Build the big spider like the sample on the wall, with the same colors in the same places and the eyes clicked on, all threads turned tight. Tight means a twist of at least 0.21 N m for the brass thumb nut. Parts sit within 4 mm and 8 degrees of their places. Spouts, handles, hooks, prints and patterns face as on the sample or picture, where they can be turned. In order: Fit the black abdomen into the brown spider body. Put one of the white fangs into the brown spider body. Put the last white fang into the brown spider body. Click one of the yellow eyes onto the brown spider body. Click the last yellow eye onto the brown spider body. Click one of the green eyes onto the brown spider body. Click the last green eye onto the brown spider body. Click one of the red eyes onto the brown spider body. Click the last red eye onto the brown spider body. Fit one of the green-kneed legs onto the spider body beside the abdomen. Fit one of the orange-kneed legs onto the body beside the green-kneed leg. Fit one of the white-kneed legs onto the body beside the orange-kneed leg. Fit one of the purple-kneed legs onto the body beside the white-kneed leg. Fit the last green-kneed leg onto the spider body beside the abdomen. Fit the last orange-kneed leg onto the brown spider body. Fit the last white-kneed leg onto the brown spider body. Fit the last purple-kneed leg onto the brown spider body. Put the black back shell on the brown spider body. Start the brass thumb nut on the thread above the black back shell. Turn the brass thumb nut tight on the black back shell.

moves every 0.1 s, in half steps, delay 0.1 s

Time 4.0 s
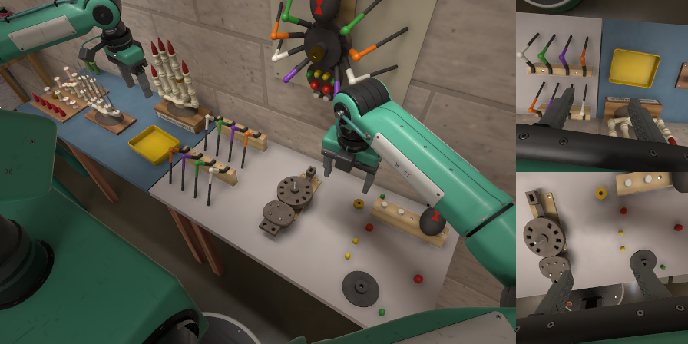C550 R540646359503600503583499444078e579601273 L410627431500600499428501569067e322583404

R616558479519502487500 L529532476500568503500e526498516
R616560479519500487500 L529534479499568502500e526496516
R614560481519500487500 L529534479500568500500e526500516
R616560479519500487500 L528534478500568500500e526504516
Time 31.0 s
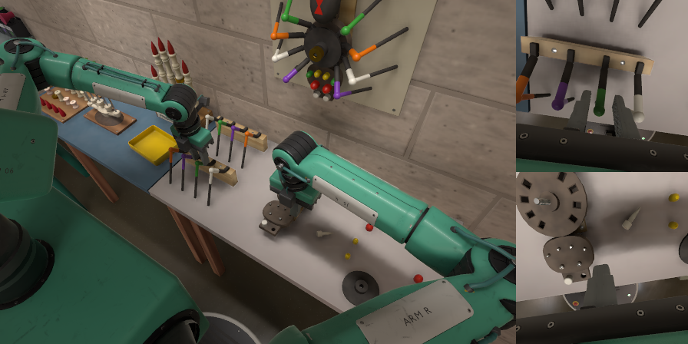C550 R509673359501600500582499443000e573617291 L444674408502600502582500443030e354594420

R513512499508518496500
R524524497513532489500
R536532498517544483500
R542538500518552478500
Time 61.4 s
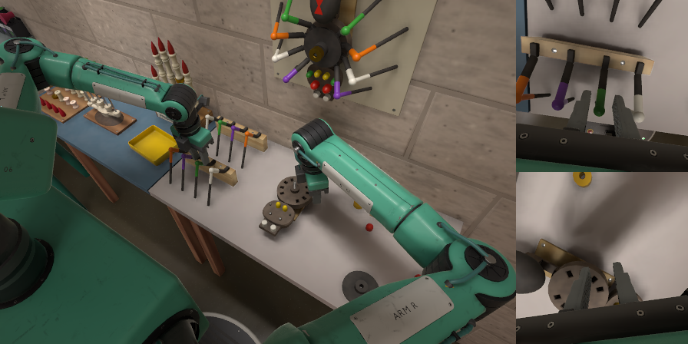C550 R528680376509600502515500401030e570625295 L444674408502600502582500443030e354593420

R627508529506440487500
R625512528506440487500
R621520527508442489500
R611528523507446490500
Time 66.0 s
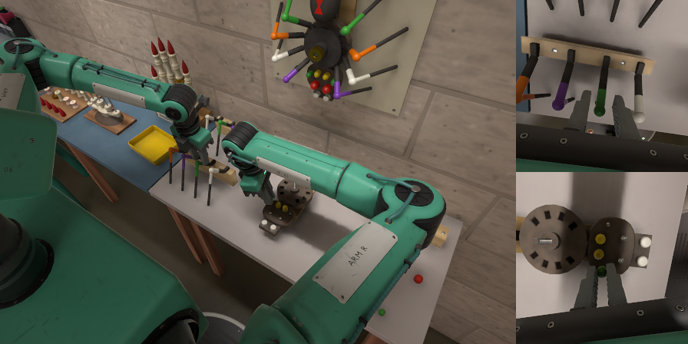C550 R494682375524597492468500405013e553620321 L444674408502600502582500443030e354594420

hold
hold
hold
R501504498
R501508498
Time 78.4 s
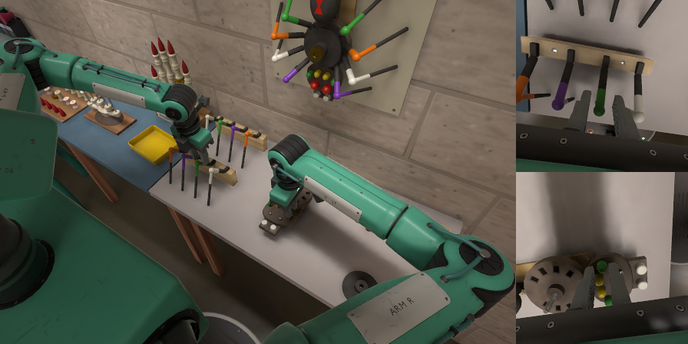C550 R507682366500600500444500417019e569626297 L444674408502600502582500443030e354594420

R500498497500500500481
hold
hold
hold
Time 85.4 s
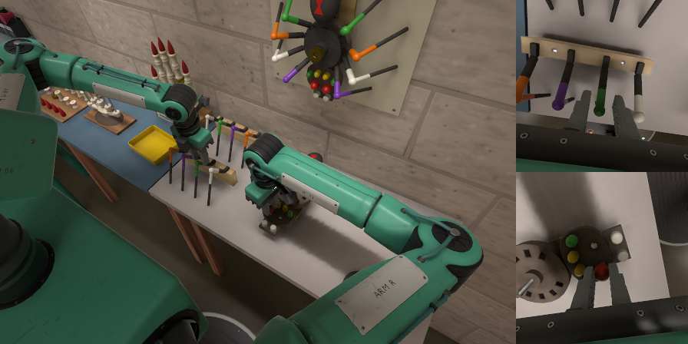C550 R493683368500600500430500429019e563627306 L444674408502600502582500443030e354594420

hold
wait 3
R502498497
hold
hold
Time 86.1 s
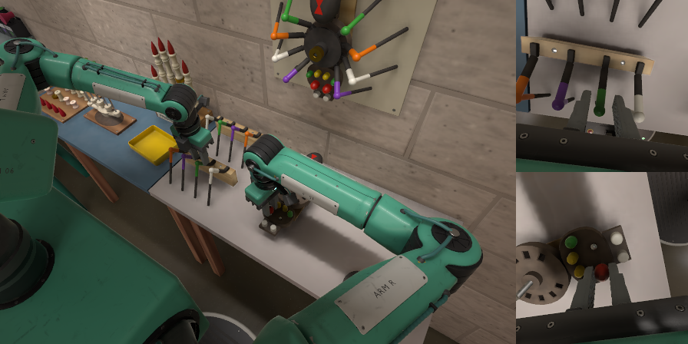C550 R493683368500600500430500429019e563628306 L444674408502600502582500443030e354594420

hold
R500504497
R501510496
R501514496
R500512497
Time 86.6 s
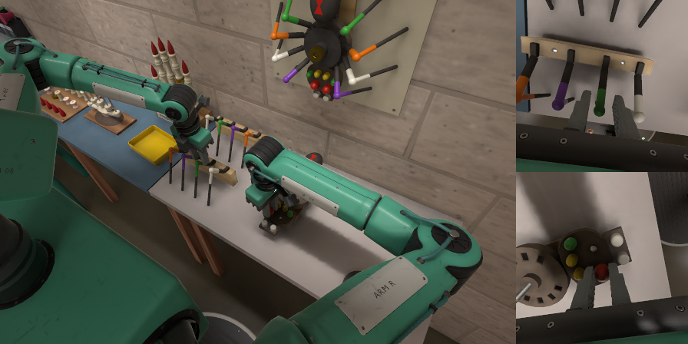C550 R493684368500600500430500429019e563628306 L444674408502600502582500443030e354594420

R500508497
hold
R501498498
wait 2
R500500497
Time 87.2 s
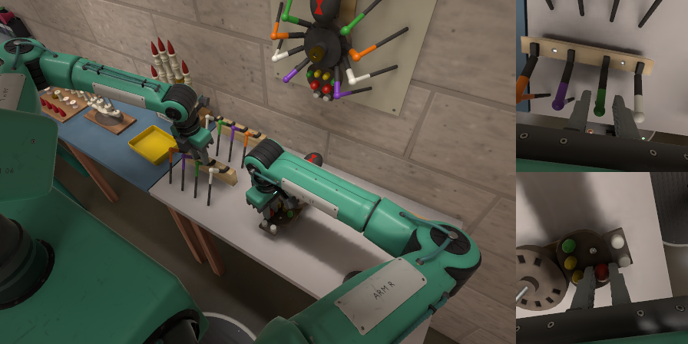C550 R493686368500600500430500429019e563629306 L444674408502600502582500443030e354594420

R500502497500500500510
R500502497500500500505
hold
R501492498
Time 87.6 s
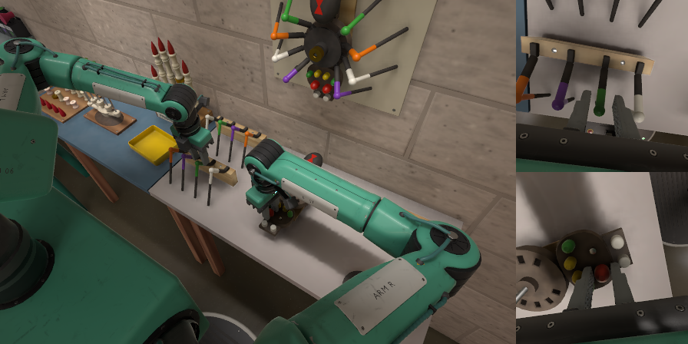C550 R493686368500600500430500429024e563629306 L444674408502600502582500443030e354594420

R501480498
R500474497
R500476497
R501484498
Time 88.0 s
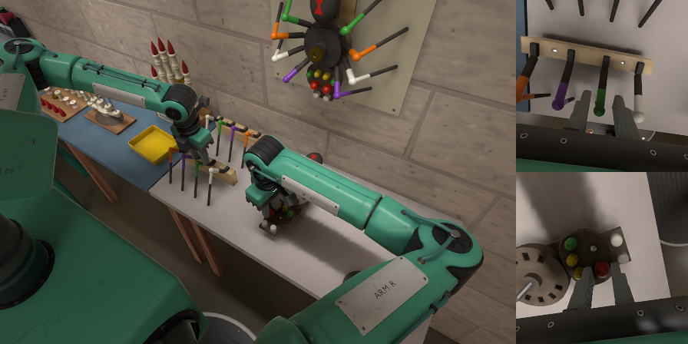C550 R493683368500600500430500429024e563628306 L444674408502600502582500443030e354594420

hold
R500498497
R500498497500500500476
hold
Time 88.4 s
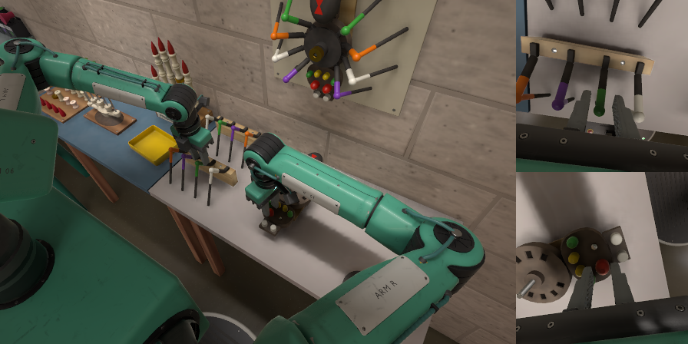C550 R494682368500600500430500429022e563627306 L444674408502600502582500443030e354594420

hold
hold
hold
R498504499
R498512499
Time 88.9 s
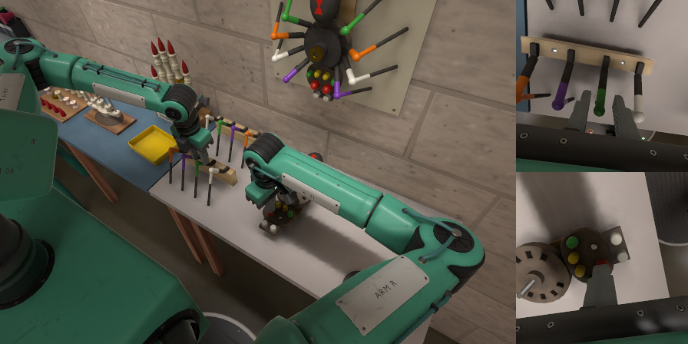C550 R493682368500600500430500429000e563627306 L444674408502600502582500443030e354594420

R500514497
R501518498
R501524498
R501528498
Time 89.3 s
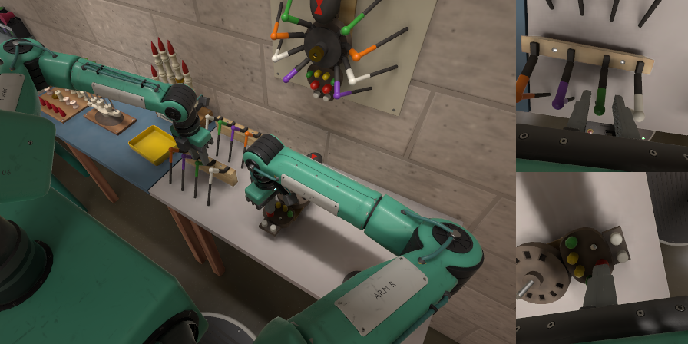C550 R493682368500600500430500429000e563627306 L443674408502600502582500443030e354594420

hold
hold
R501514498
R502500497
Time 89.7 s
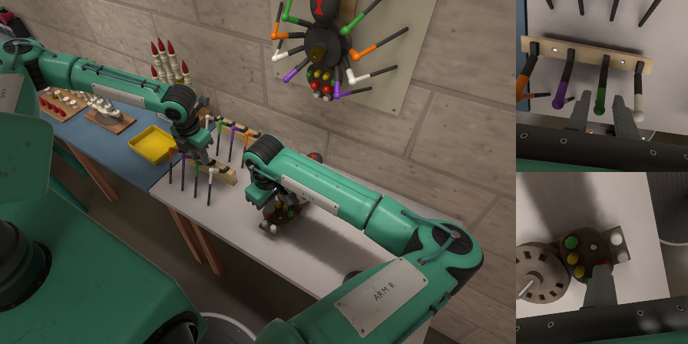C550 R493682368500600500430500429000e563628306 L443674408502600502582500443030e354594420

R509484494500498500500
R521470488
R547472472502496501500
R575488460502494501536
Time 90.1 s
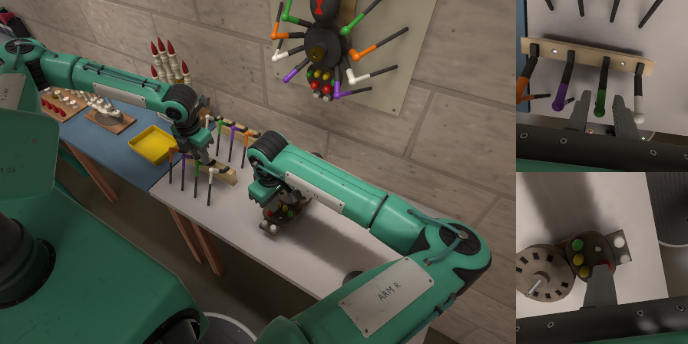C550 R496679366500600500431500428000e564626304 L444674408502600502582500443030e354594420

R596502451500494500500
R606510448500494500500
R609514447500494500500
R609516447500494500500
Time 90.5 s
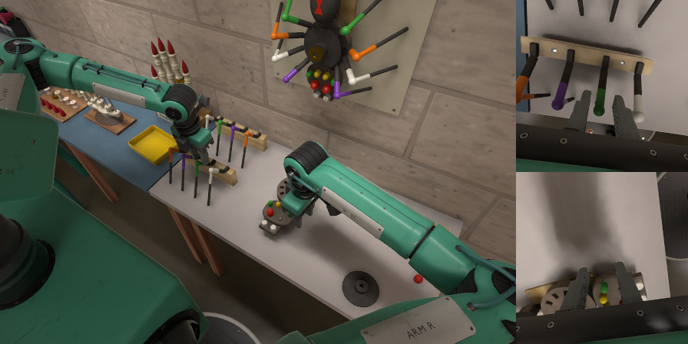C550 R517680356499600500434500425036e574624286 L444674408502600502582500443030e354594420

R610516446e523484399
R607516446500496500500
R607516446501494498500
R607518446498494499500
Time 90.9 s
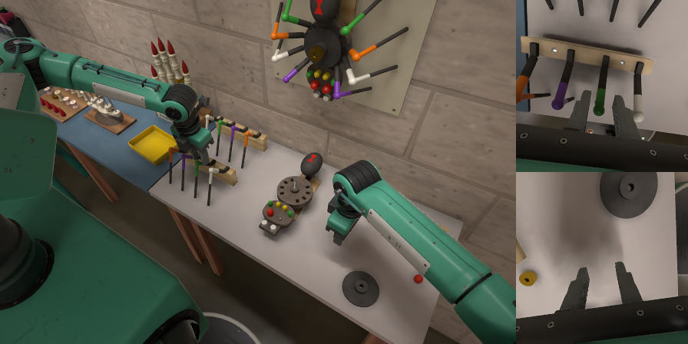C550 R541683345499600500437500423036e579621263 L444674408502600502582500443030e354593420

R609518447498494499500
R609518447
R606518448501496498500
R602516450501494498500
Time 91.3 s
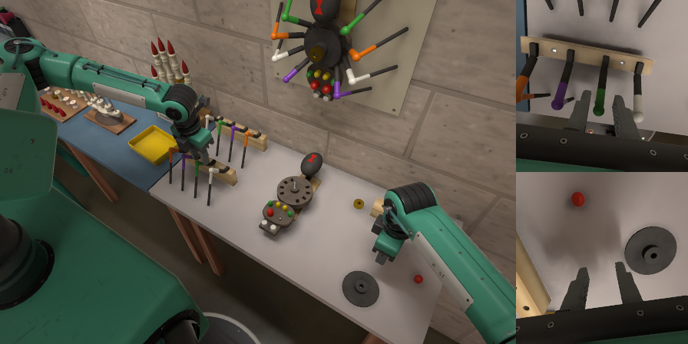C550 R564688334499600500440500420036e579619245 L444674408502600502582500443030e354594420

R587518457500494500500
R568522467500496500500e497492476
R539524479
R517520490500498497500
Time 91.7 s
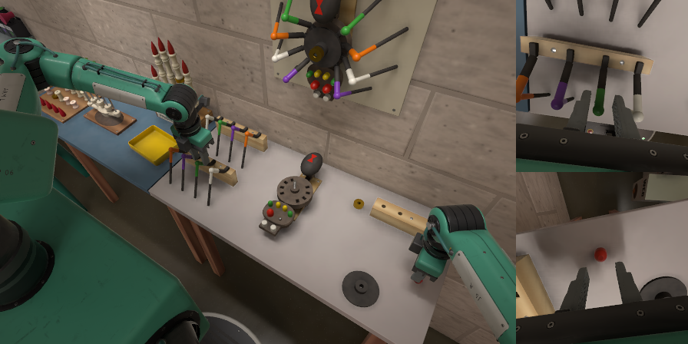C550 R581693326499600500443500418036e578617235 L444674408502600502582500443030e354594420

hold
R498502499500498500500
hold
hold
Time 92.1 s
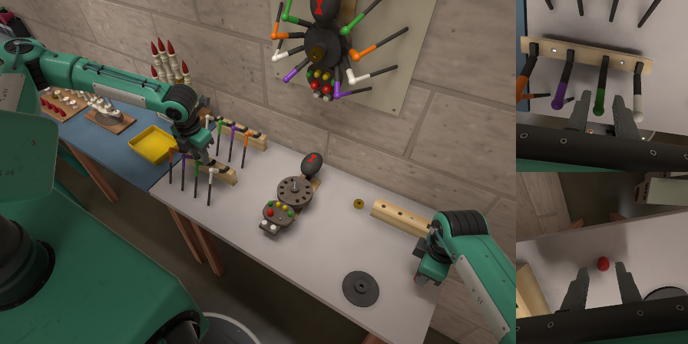C550 R582695325500600500444500417036e578618234 L444674408502600502582500443030e354594420

hold
hold
R497498500
R494498501
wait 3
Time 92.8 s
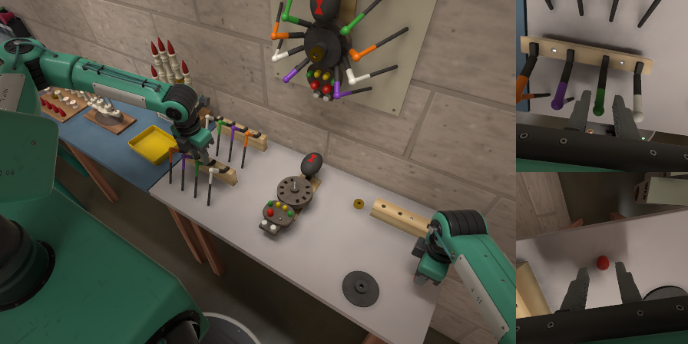C550 R582695325500600500444500417036e578618234 L444674408502600502582500443030e354594420

R498504499
R498512499
R500522497
R500526497
R500522497501502498500
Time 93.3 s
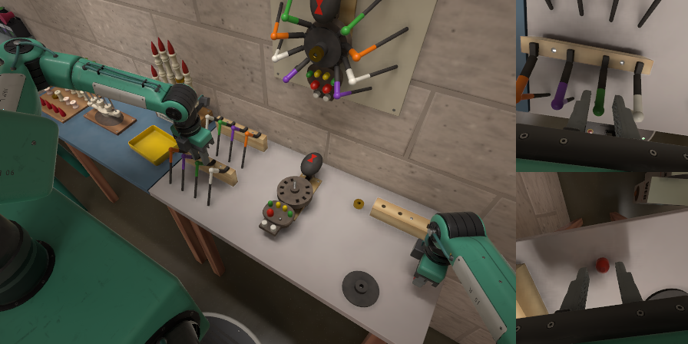C550 R582698325499600500444500417036e578619235 L444674408502600502582500443030e354594420

R498512499
R498504499
R498500499500500500464
hold
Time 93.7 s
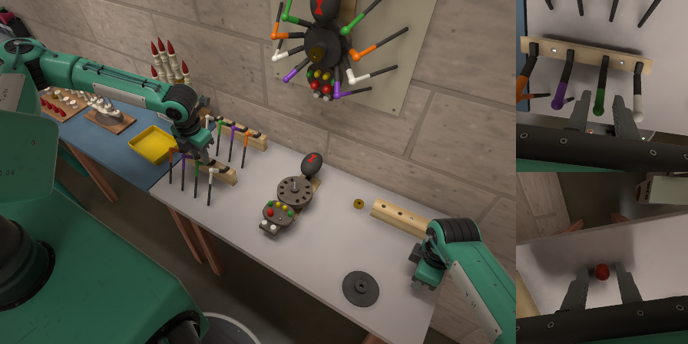C550 R582701325500600501443500418036e578620235 L444674408502600502582500443030e354594420

hold
hold
R498496499
R498484499
R494472501500498500500
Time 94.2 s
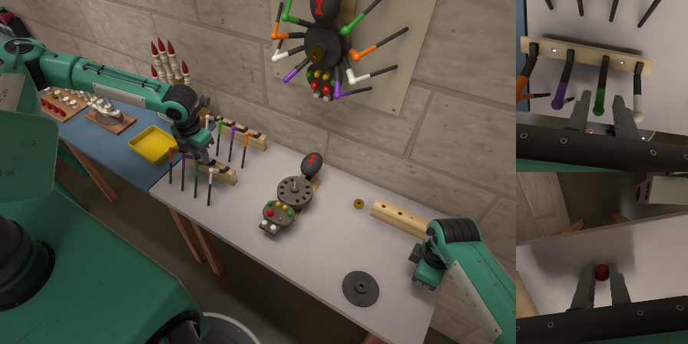C550 R582701325500600500443500418019e578620235 L444674408502600502582500443030e354594420

R479462509500496500500
R457458519498494499500
R425462533498492499500
R401468543500492500500
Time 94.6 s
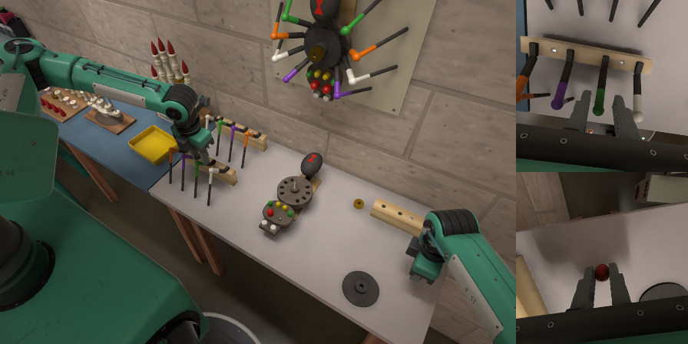C550 R578694327500600500445500416019e578618236 L444674408502600502582500443030e354594420

R390470547500492500500
R389470549500490500500e505506572
R388472550500490500500e502506583
R388472550499492502500e499504590
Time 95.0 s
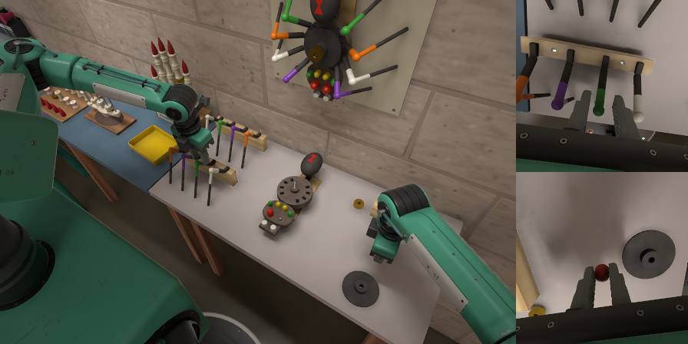C550 R556688337501600500451500413019e580620247 L444674408502600502582500443030e354594420

R388472550499492502500
R388470548502492501500
R386474549502490501500
R388476550500490500500
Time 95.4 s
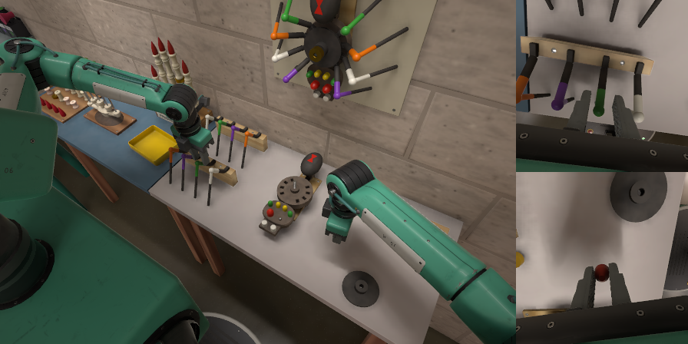C550 R532682348500600500456500410019e579621267 L444674408502600502582500443030e354594420

R391484550500492500500
R395490551500492500500
R414502542500492500500
R434514531502492501500e469508564
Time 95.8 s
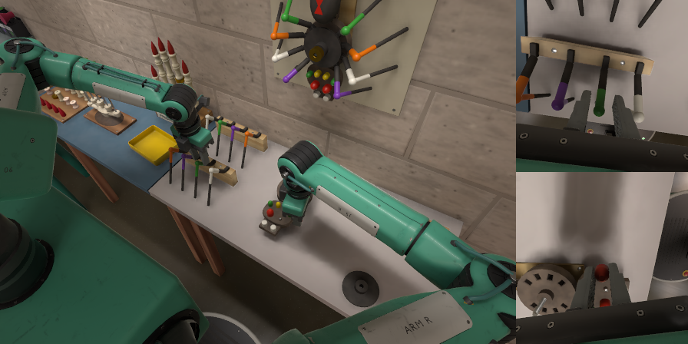C550 R509679359501600500462500407019e572623290 L444674408502600502582500443030e354594420

R464522516e481510533
R487520505502498501500
R498512499500498500500
R500504497
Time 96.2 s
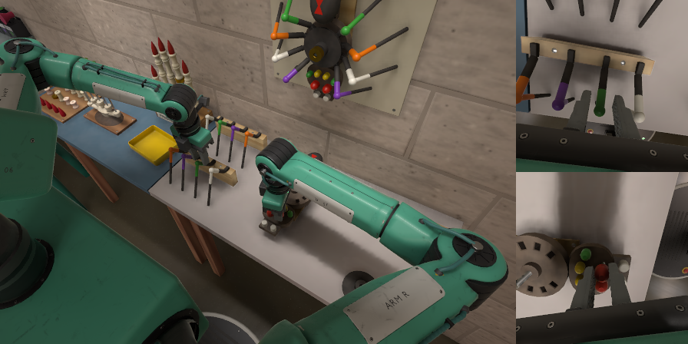C550 R500683364500600500466500406019e567625299 L444674408502600502582500443030e354594420

hold
hold
hold
R501498498
R504498498
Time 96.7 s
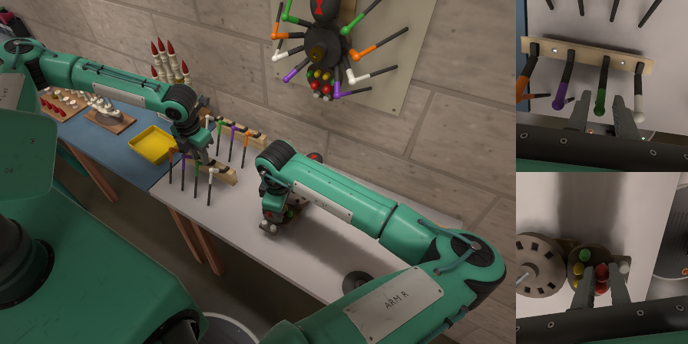C550 R500683363500600500467500406019e567626300 L444674408502600502582500443030e354594420

hold
hold
hold
R500502497
R498508496
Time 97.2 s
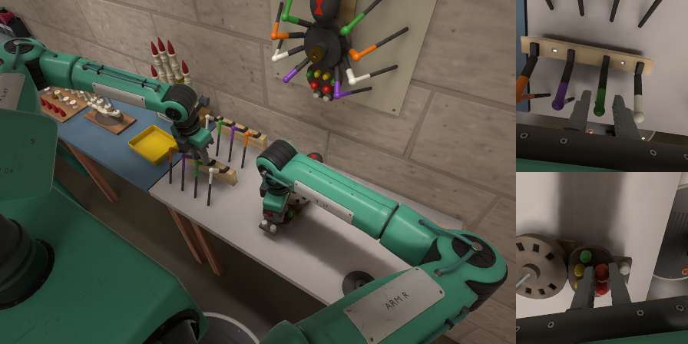C550 R500683363500600500467500406019e567626299 L444674408502600502582500443030e354594420

R498512496
R500512497
hold
R500502497
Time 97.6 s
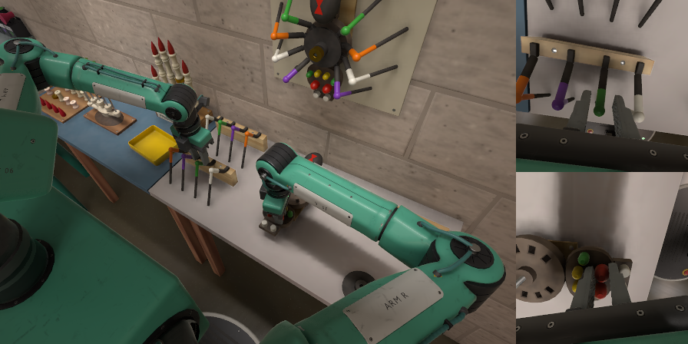C550 R500686363500600500467500406019e567627299 L444674408502600502582500443030e354594420

hold
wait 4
R498498496
hold
hold
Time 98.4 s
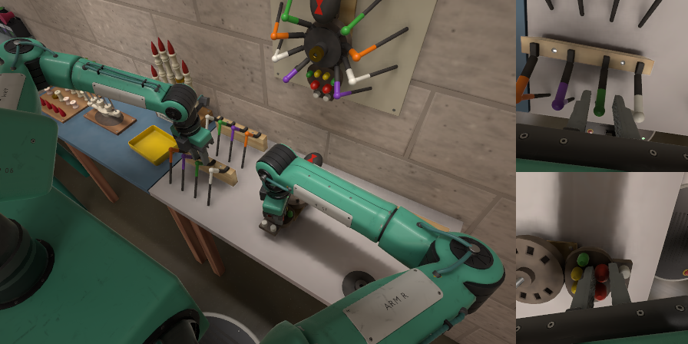C550 R500686363501600500467500406019e567627299 L444674408502600502582500443030e354594420

R500500497
R500502497500500500510
R500502497500500500505
hold
hold
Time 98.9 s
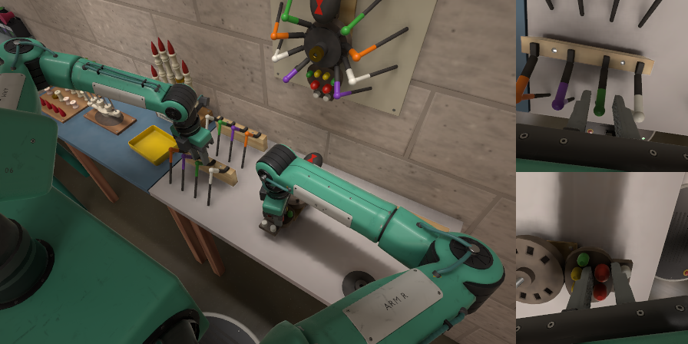C550 R500686363501600500467500406024e567627299 L444674408502600502582500443030e354594420

hold
R498490499
R500480497
R500474497
R501474498
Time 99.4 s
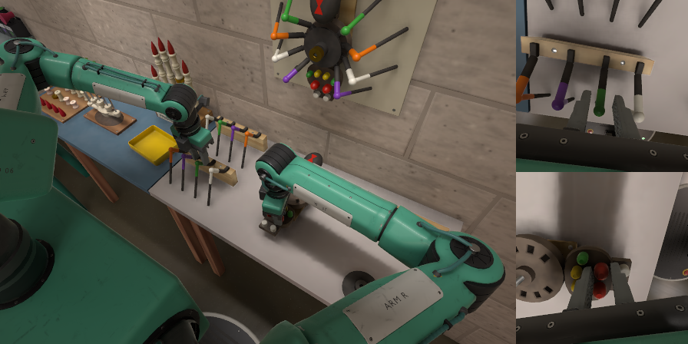C550 R500685363500600500467500406024e567627299 L444674408502600502582500443030e354594420

hold
hold
R500498497
R500498497500500500476
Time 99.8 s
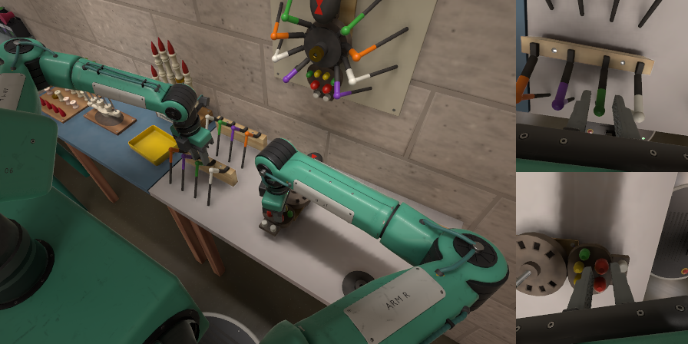C550 R500682363501600500467500406024e567625299 L444674408502600502582500443030e354594420

hold
hold
hold
R498502499
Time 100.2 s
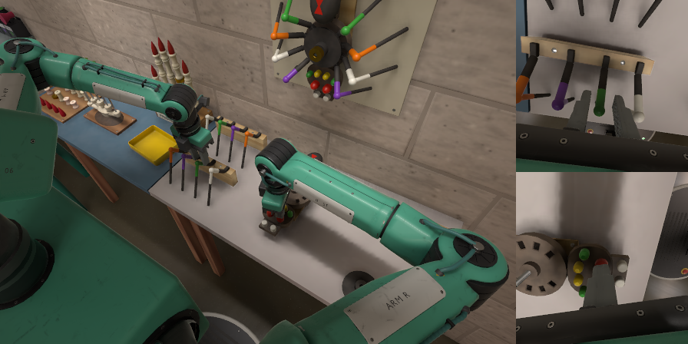C550 R500681363501600500467500406000e567625299 L444674408502600502582500443030e354594420

R498508499
R501514498
R501516498
R501522498
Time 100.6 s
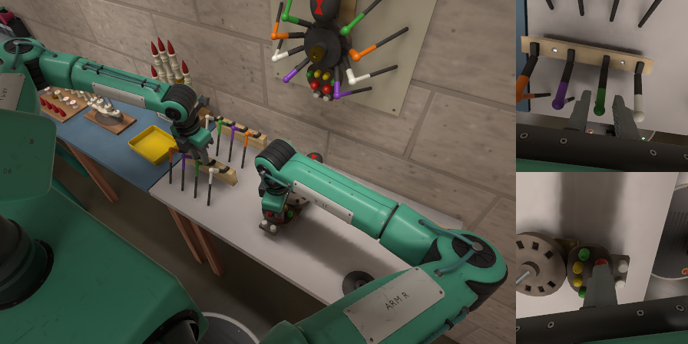C550 R500682363501600500467500406000e567625299 L443674408502600502582500443030e354594420

R501526498
R502528497
hold
hold
hold
